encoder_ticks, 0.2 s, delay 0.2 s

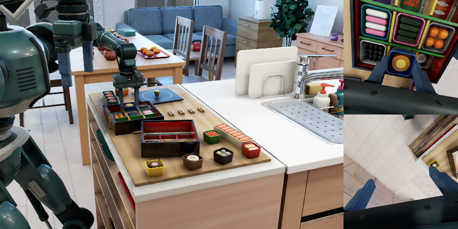R joints -21 135 46 97 -47 98 -143, 391 -273 359, 0 0 -100, 0 100 0, 110. L joints 86 82 -91 131 -94 87 -10, 324 319 74, 0 0 -100, -86 -51 -1, 48. Torso joints 379. Base. Camera 750 -1057 590, -17 92 -37, 98 18 0
1804,3581,2574,3155,1516,3163,419,110,3024,2979,1017,3541,979,3036,1938,48,379,0,0,2048

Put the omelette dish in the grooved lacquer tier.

1804,3581,2574,3155,1516,3163,419,110,3015,2978,1011,3540,968,3026,1938,63,379,0,0,2048
